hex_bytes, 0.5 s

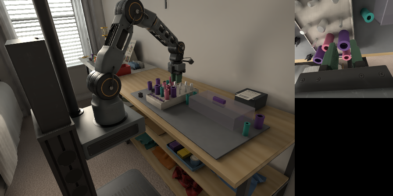R 143 358 971, -1 100 0, 55 0 -84, 28. Base. Camera 510, -4 43 90, 100 8 0

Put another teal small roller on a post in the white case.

929AEEA6180880E910B3D800800800
